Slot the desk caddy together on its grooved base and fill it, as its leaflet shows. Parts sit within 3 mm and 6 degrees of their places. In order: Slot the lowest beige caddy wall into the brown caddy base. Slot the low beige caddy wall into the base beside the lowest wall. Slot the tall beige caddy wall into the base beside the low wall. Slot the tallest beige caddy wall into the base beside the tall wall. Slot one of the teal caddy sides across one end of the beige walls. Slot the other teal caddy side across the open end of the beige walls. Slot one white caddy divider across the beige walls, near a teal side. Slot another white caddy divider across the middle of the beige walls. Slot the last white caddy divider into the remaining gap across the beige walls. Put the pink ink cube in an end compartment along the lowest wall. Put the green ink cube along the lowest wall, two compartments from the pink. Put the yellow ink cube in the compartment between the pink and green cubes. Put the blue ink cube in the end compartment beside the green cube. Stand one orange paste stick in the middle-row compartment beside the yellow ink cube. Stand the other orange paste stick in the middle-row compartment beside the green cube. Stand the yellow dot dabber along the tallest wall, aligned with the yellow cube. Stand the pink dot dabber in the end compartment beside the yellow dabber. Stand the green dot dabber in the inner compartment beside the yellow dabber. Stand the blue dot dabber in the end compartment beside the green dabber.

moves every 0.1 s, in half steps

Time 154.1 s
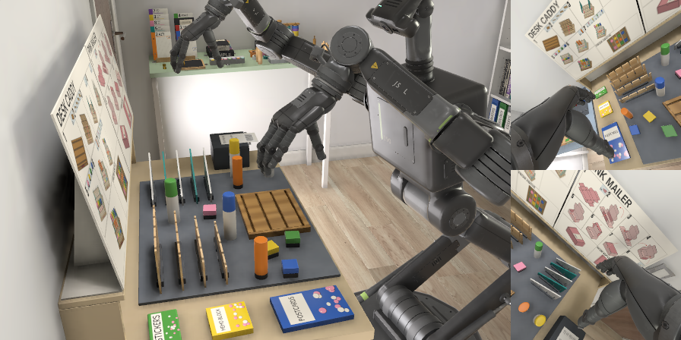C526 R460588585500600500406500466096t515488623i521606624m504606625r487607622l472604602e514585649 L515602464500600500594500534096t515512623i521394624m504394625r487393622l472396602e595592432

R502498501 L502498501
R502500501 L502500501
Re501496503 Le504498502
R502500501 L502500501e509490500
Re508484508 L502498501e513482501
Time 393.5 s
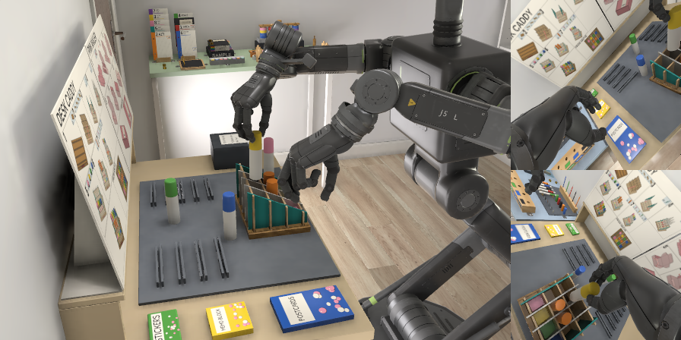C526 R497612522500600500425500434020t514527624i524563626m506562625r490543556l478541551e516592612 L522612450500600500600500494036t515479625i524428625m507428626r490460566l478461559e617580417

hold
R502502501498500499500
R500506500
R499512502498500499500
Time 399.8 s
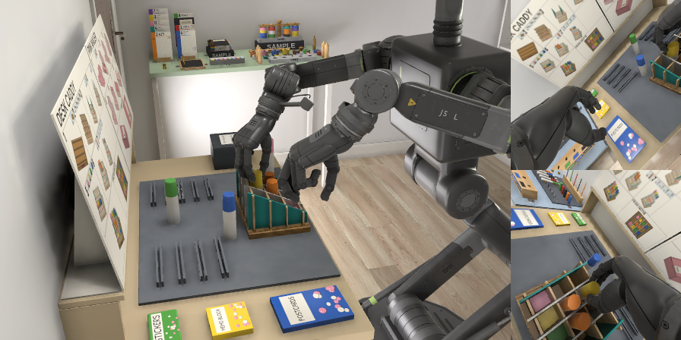C526 R497637522502600497425499434021t515528624i524564626m507563625r490543556l478542551e518608617 L522612450500600500600500494036t515479625i524428625m507428626r490460566l478461559e617580417

R501504503t500499500i500501500m500501500
R501502503t500499500i500501500m500501500
Rt500499500i500502500m500502500
Rt500498500i500502500m500502500
Rt500495500i500506500m500506500r500499501l500499501
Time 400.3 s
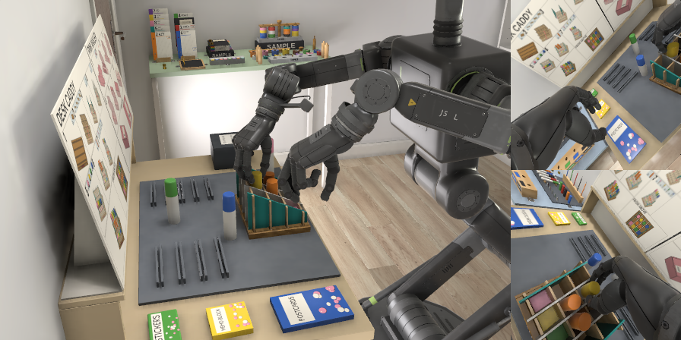C526 R497638522502600497425500434027t515525625i524567626m506567625r490543556l478542551e518608617 L522612450500600500600500494036t515479625i524428625m507428626r490460566l478461559e617580417

Rt500494500i500507500m500507500r500500503l500500503
Rr500499504l500499504
Rt500498500r500499503l501498506
Rr500498506
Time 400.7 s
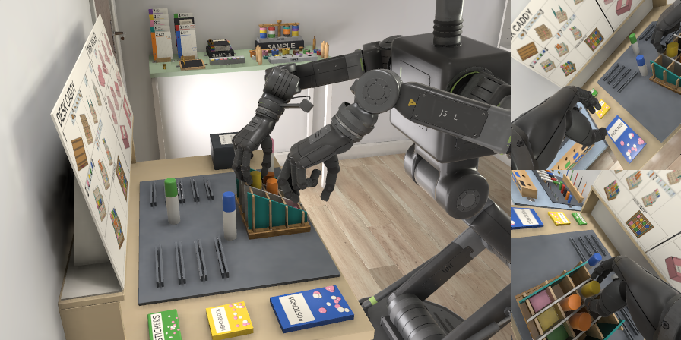C526 R497638522502600497425500434038t515520625i524574626m507573625r490542560l478540557e518608617 L522612450500600500600500494036t515479625i524428625m507428626r490460566l478461559e617580417

Rl501500502
Rr500498503l500500502
Ri500499500r500500502
hold
R501494503l501499501
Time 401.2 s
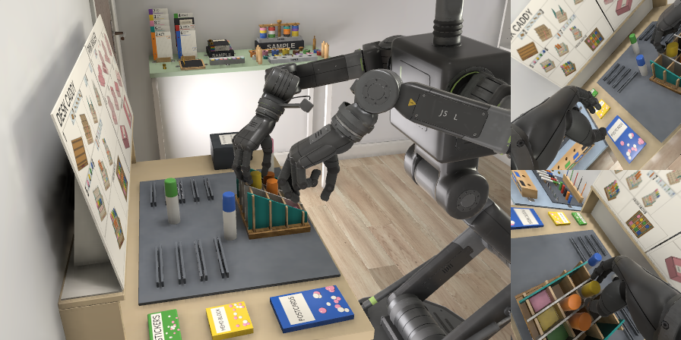C526 R497638522502600497425500434038t515520625i524573626m507573625r490540566l478540559e518608617 L522612450500600500600500494036t515479625i524428625m507428626r490460566l478461559e617580417

R501482503
R502470501
R502460501
R503460503t500498500i500502500m500502501
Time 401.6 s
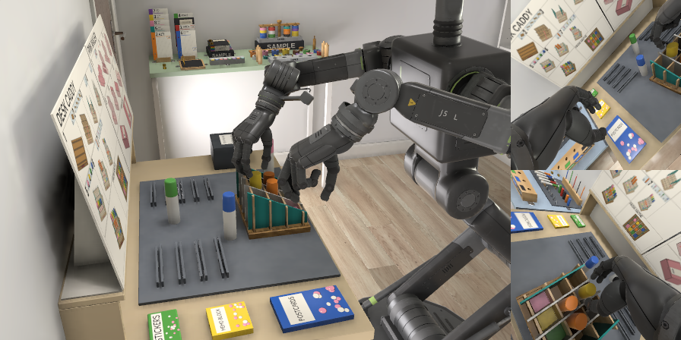C526 R497632522502600497425499434038t515520625i524573626m507573625r490540566l479539560e518606616 L522612450500600500600500494036t515479625i524428625m507428626r490460566l478461559e617580417

R503470512
R504482526m500502500
R506488555e506492551
R511490584e512494577
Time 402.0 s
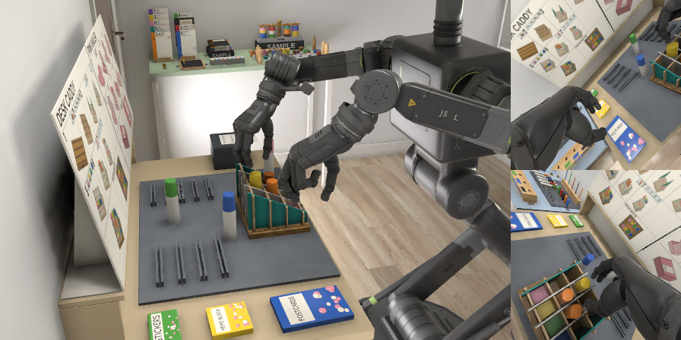C526 R498629528502600497425499434042t515518625i524575626m507575625r490540566l479539560e518604621 L522612450500600500600500494036t515479625i524428625m507428626r490460566l478461559e617580417

R515492605501500503500e521498597
R517496615e530502605
R517498619e541498610
R517500619503500499500
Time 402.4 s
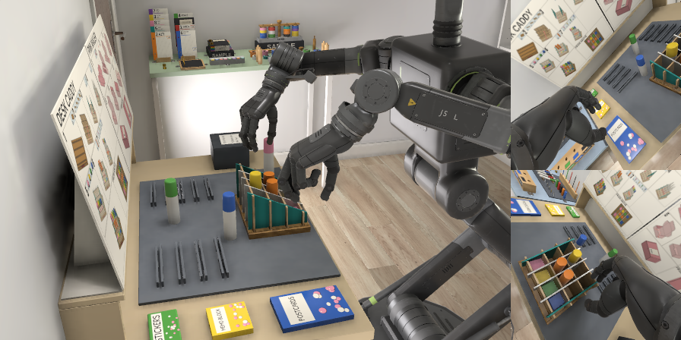C526 R501629551500600497425499434042t515518625i524575626m507575625r490540566l479539560e524604641 L522612450500600500600500494036t515479625i524428625m507428626r490460566l478461559e617580417

R517500619
R517498619504498502500
R516500617
R513502609
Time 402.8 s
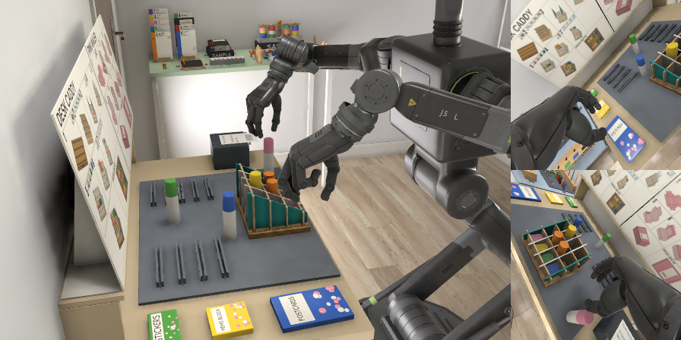C526 R505629574499600499425499433042t515518625i524575626m507575625r490540566l479539560e538602662 L522612450500600500600500494036t515479625i524428625m507428626r490460566l478461559e617580417

R511506588
R510510561
R506516531503500499500
R501522512
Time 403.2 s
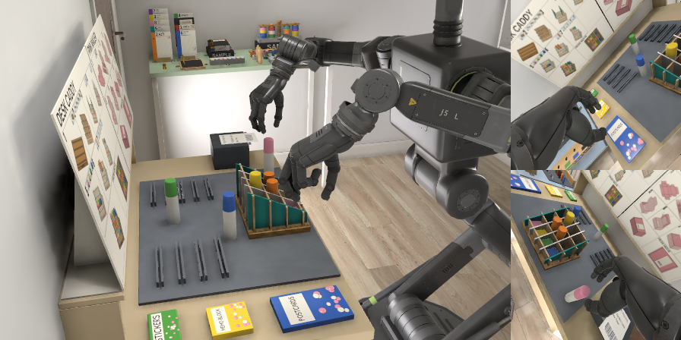C526 R507631584500600500425500433042t515518625i524575626m507575625r490540566l479539560e550600674 L523612450500600500600500494036t515479625i524428625m507428626r490460566l478461559e617580417

R500526500
R500524500
R500514500
hold
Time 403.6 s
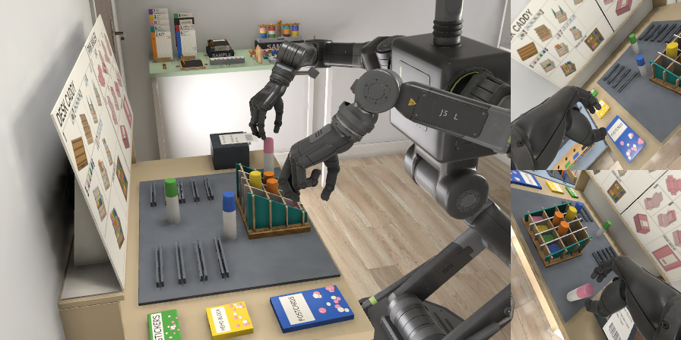C526 R506635584500600500425500433042t515518625i524575626m507575625r490540566l479539560e550602674 L522612450500600500600500494036t515479625i524428625m507428626r490460566l478461559e617580417

hold
hold
hold
R500500500
R498500499
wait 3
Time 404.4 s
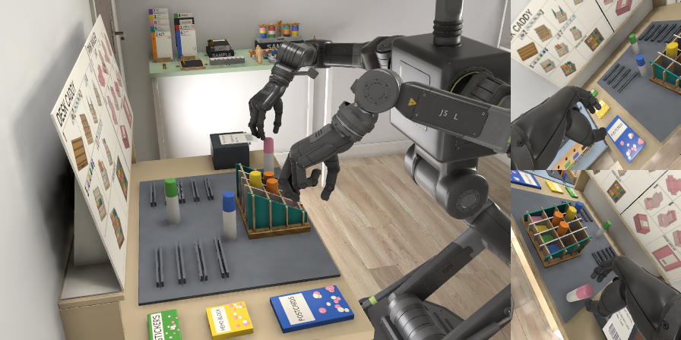C526 R506635584500600500425500433042t515518625i524575626m507575625r490540566l479539560e550602674 L522612450500600500600500494036t515479625i524428625m507428626r490460566l478461559e617580417

R502510501
R502522501
R502530501
R501526503t500504500i500496500m500497500
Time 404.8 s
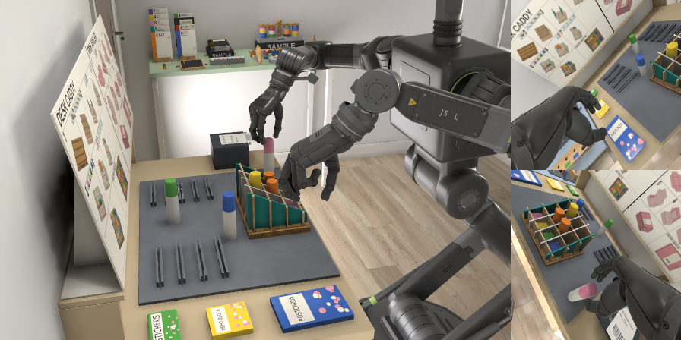C526 R506640584500600500425500433042t515518625i524575626m507575625r490540566l479539560e550603674 L522612450500600500600500494036t515479625i524428625m507428626r490460566l478461559e617580417

R501518503t500506500i500494500m500495500
R499510502t500506500i500494500m500495500
Rt500506500i500493500m500495500
R500500500t500505500i500493500m500495500
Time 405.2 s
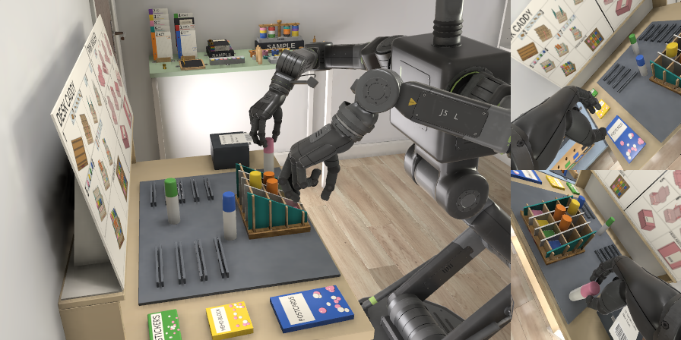C526 R506642584500600500425500433027t515526625i524566626m507569625r490540566l479539560e551604674 L522612450500600500600500494036t515479625i524428625m507428626r490460566l478461559e617580417

Rt500505500i500493500m500495500
Rt500500499i499498500m500495500
Ri499499499m500495500
Rm500495500
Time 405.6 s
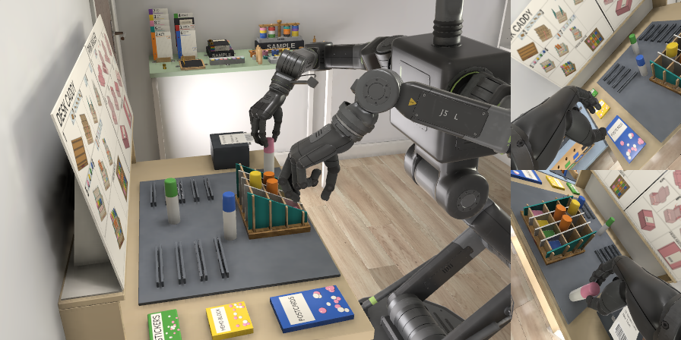C526 R506642584500600500425500433024t514524624i524564626m507563626r490540566l479539560e551604674 L522612450500600500600500494036t515479625i524428625m507428626r490460566l478461559e617580417

Rt501508499i500494499m500499499l500500499
Rt502517497i499491498m500497498r500500497l500500498
Rt502520495i499490497m499495497l501500497
Ri498489497m499493497r500500497
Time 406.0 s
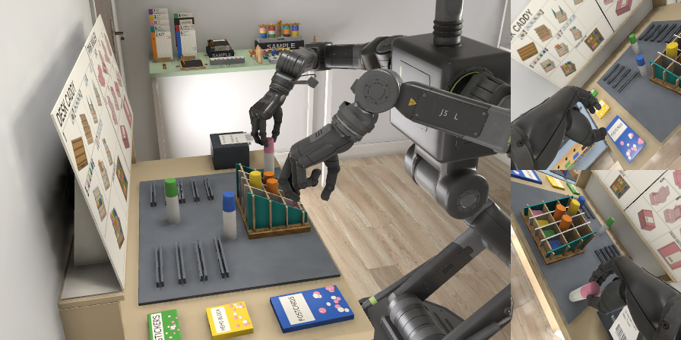C526 R506642584500600500425500433021t514527624i524563626m506563625r490540563l479539557e551604674 L523612450500600500600500494036t515479625i524428625m507428626r490460566l478461559e617580417

Rr500500497l501501497
R500498500t502518495i498488496m500492497
R500496500r500500497l500500498
R500488500t502519495r500501497l500500498
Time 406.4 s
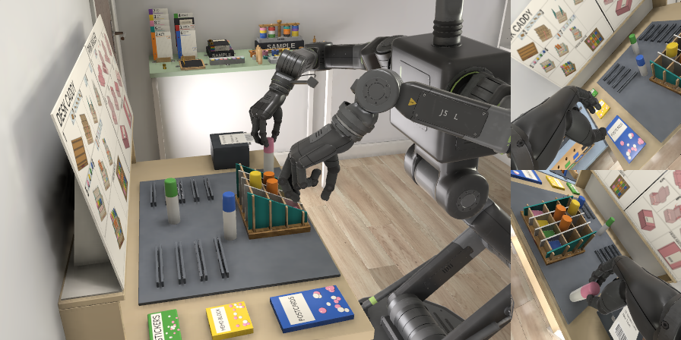C526 R506642584500600500425500433020t514527624i525563626m506563625r490540560l479539555e551604674 L522612450500600500600500494036t515479625i524428625m507428626r490460566l478461559e617580417

R502474501t502520494l500500498
R502454501r500501497l500501498e494478499
R502436501t503521494i497488496l500501498
R499414502r500501498
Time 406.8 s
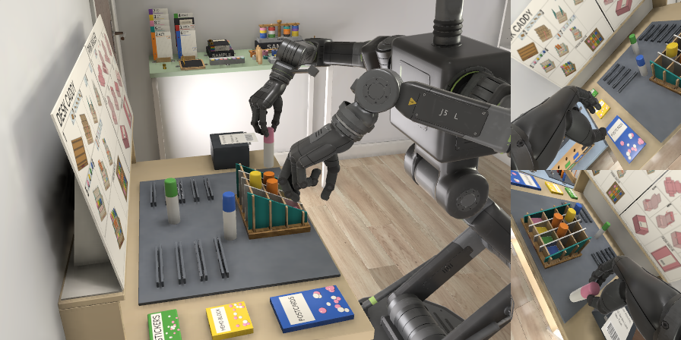C526 R506632584500600500425500433020t514527624i524563626m506562625r490541557l478541552e550601674 L522612450500600500600500494036t515479625i524428625m507428626r490460566l478461559e617580417

R500396500t504522493i497487496m500491496l500501499
R499384493t504524492i498486495r499501499
R499384482r499501499
R498400460
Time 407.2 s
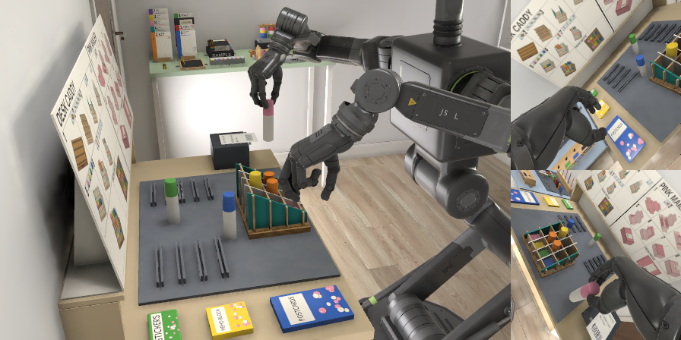C526 R506610582500600500425500433020t514528624i525562626m507563625r490543556l478541551e543594669 L523612450500600500600500494036t515479625i524428625m507428626r490460566l478461559e617580417

R495422432
R493448407e424470410
R491472391e428474401
R490490384e437482396
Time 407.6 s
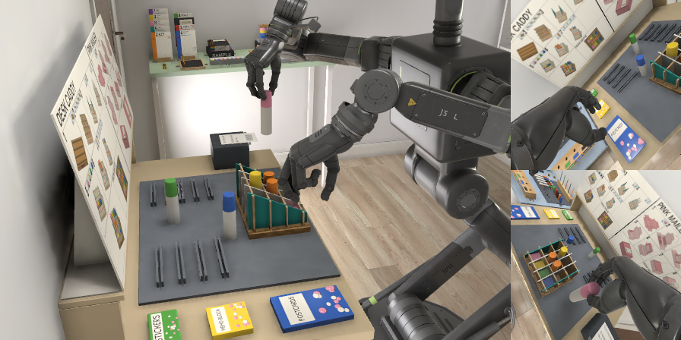C526 R504601563500600500425501433020t514528624i525562626m507563625r490543556l478541551e529588653 L522612450500600500600500494036t515479625i524428625m507428626r490460566l478461559e617580417

R491498382e445484391
R493498383e455484393
R492498385e465482395
R492498385
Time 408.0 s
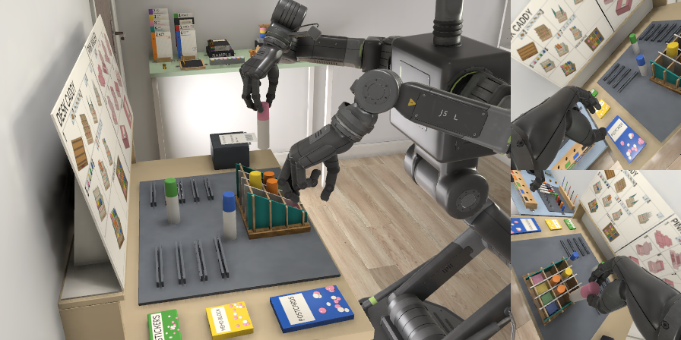C526 R502601539501600501425501433020t514528624i525562626m507563625r490543556l478541551e519585631 L522612450500600500600500494036t515479625i524428625m507428626r490460566l478461559e617580417

R492498385
R493502388
R492506394
R494514414
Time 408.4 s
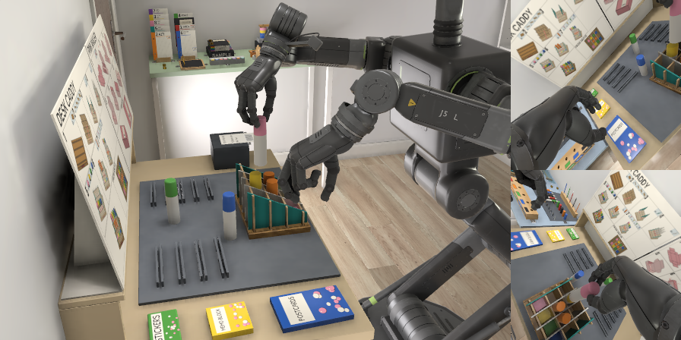C526 R500602517501600501425501433020t514528624i525562626m507563625r490543556l478541551e516583610 L522612450500600500600500494036t515479625i524428625m507428626r490460566l478461559e617580417

R496520446t505524492i496486495
R498526475
R500530496
R502530501
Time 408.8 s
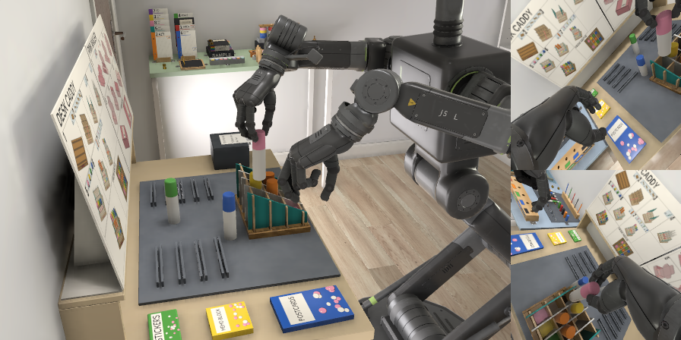C526 R499608512500600501425501433020t515528624i524563626m507562625r490543556l478541551e516585603 L522612450500600500600500494036t515479625i524428625m507428626r490460566l478461559e617579417

R501528503
R501522503
R501510503
hold
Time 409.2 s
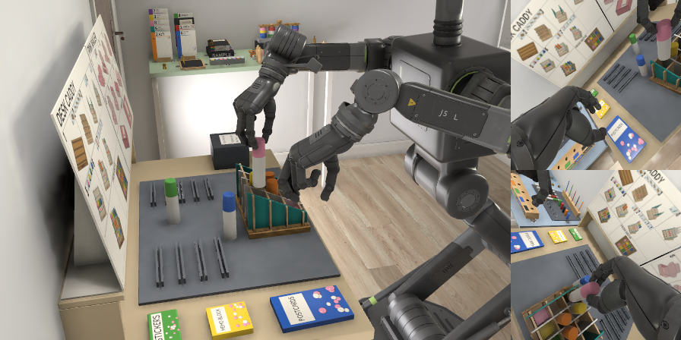C526 R499612511500600500425500433020t515528624i524563626m507562625r490543556l478541551e516588604 L522612450500600500600500494036t515479625i524428625m507428626r490460566l478461559e617580417

hold
R503498503
hold
R500502504496500500500
R500506504494500499500
R500512504
R501516503
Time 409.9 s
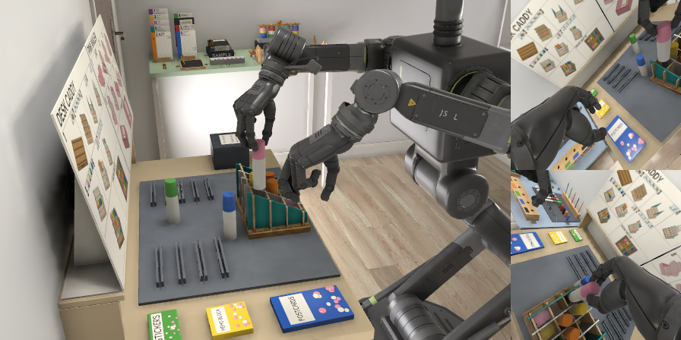C526 R499613512500600497425499433020t515528624i524563626m507562625r490543556l478541551e516590605 L522612450500600500600500494036t515479625i524428625m507428626r490460566l478461559e617580417

R501526503e499508506
R502536501
R502546501
R501554503
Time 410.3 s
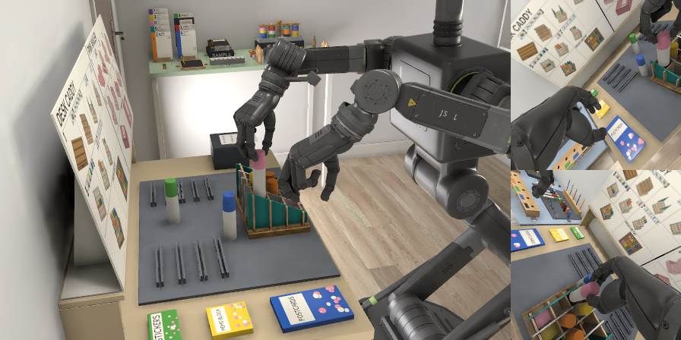C526 R499621511501600498425499433020t515528624i524563626m507562625r490543556l478541551e516593606 L522612450500600500600500494036t515479625i524428625m507428626r490460566l478461559e617580417

R500558504
R503558503
R504554502
R502544501
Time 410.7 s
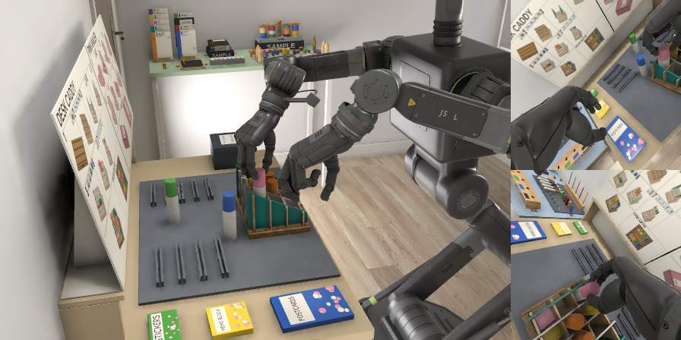C526 R499632512500600498425499433020t515528624i524563626m507562625r490543556l478541551e516600607 L522612450500600500600500494036t515479625i524428625m507428626r490460566l478461559e617580417

R501534503
R501518503t502518495i498489497m499493498
R501510503t501506499i499496499m500498499
R501504503t500499500i500501500m500501500
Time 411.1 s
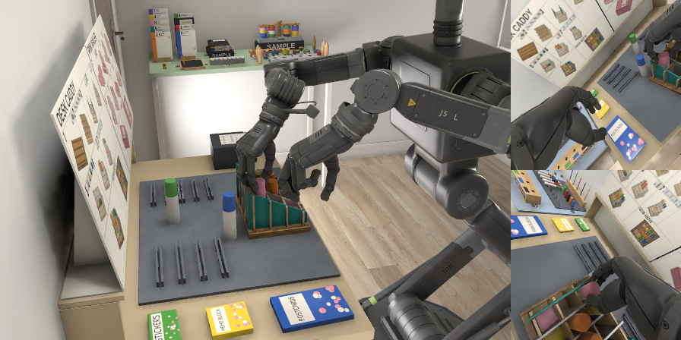C526 R499638512500600498425499433021t515527624i524563626m506563625r490543556l478541551e517603608 L522612450500600500600500494036t515479625i524428625m507428626r490460566l478461559e617580417

Rt500499500
Rt500499500i500502500m500502500
Rt500498500i500502500m500503500
Rt500495500i500507500m500506500r500499501l500499501
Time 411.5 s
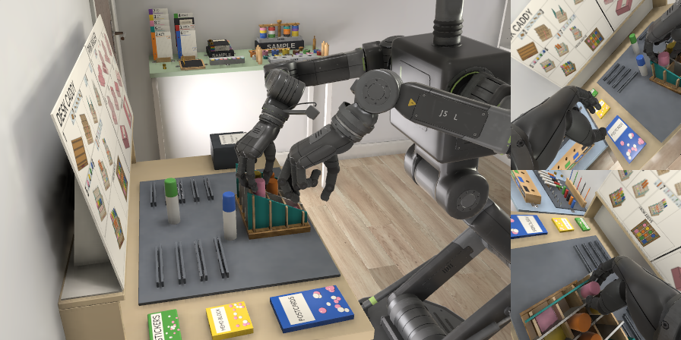C526 R499638512500600498425499433027t514524625i524566626m506566625r490543556l478541551e517603608 L522612450500600500600500494036t515479625i524428625m507428626r490460566l478461559e617580417

Rt501493500i500508499m500508500r500499502l500499504
Rt501496500r500498506l500499503
Rt500499500r500499504l501499505
Rl501499504
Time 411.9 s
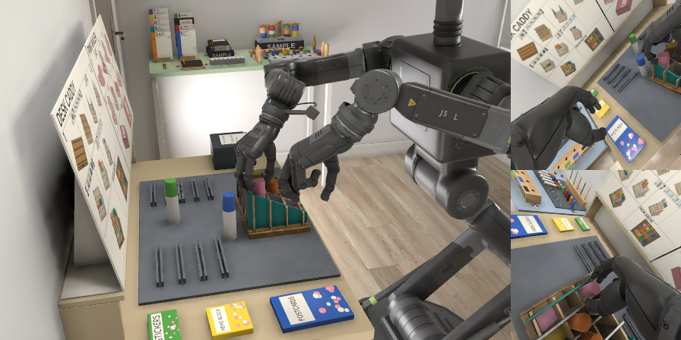C526 R499638512500600498425499433039t515520625i524574625m506573625r490541561l478540556e517603608 L522612450500600500600500494036t515479625i524428625m507428626r490460566l478461559e617580417

Ri499500500r500500505l501499504
hold
Rr500499503
R503498503r500500501
Rr500500501
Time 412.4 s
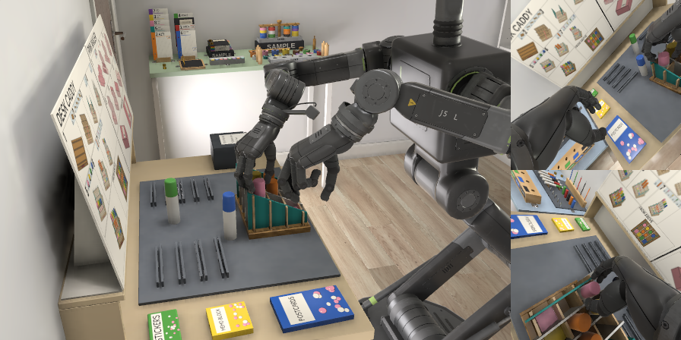C526 R499638512500600498425499433039t515520625i523574625m506573625r490540565l479539559e517603608 L522612450500600500600500494036t515479625i524428625m507428626r490460566l478461559e617580417

hold
hold
R501484503
R503472503
R501460503
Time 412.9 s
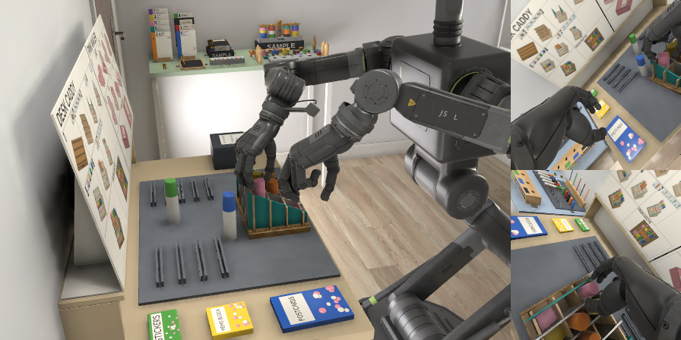C526 R499636512500600498425499433039t515520625i523574625m506573625r490540566l479539559e517602608 L522612450500600500600500494036t515479625i524428625m507428626r490460566l478461559e617580417

R501462503t500498500i500502500m500502500
R497468503e497476497
R491478505500502500500
R470486509500506500500
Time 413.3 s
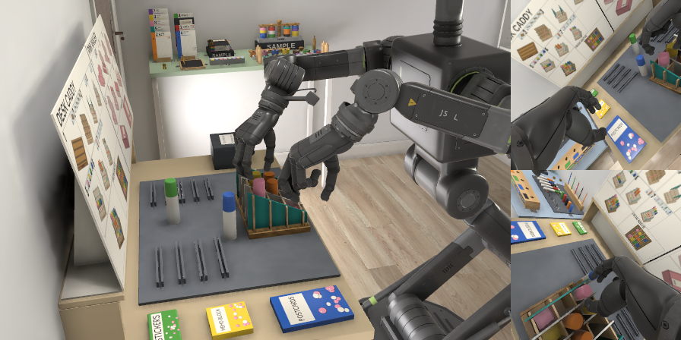C526 R498630512500600498425499434042t515518625i523576625m506575625r490540566l479539559e516598608 L522612450500600500600500494036t515479625i524428625m507428626r490460566l478461559e617580417

R447490512500512500500
R418492516500522500500
R402494518502528501500
R394496521502534501500
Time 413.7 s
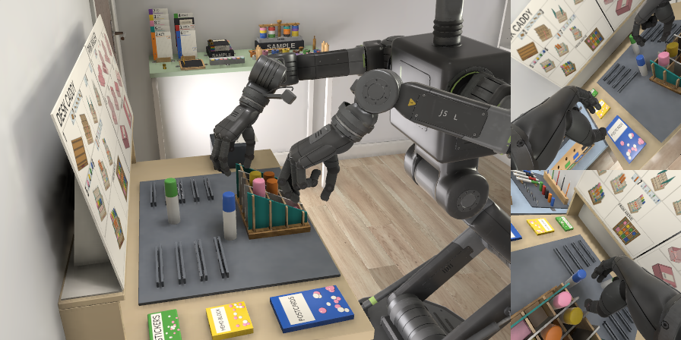C526 R484629515501600498417499444042t515518625i523576625m506575625r490540566l479539559e516597607 L522612450500600500600500494036t515479625i524428625m507428626r490460566l478461559e617580417

R394496521502536501500
R394496523501538503500e502482466
R394498521501536503500e503480458
R399498521499532502500e503482449
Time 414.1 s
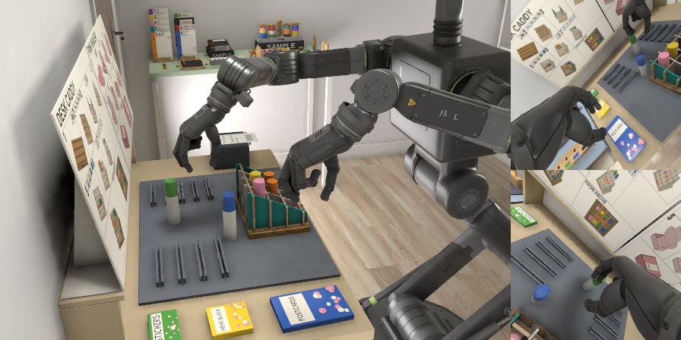C526 R463628519500600499406500466042t515518625i523576625m506575625r490540566l479539559e516594600 L522612450500600500600500494036t515479625i524428625m507428626r490460566l478461559e617579417

R404504519500528500500e507486444
R426504515501520503500
R451508511501510503500
R477512507501504503500
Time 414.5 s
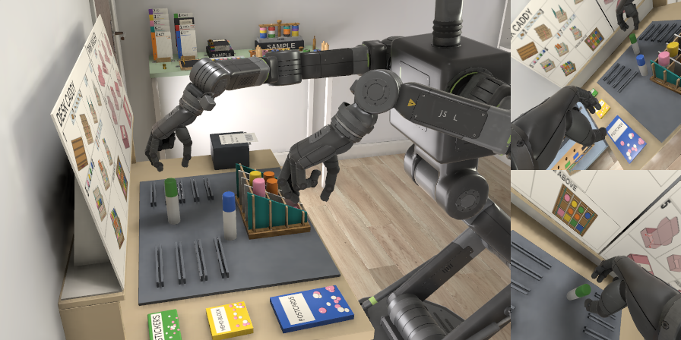C526 R447630521500600500402500479042t515518625i523576625m506575625r490540566l479539559e518592591 L522612450500600500600500494036t515479625i524428625m507428626r490460566l478461559e617580417

R491520505
R501524503
R502524501
R502512501
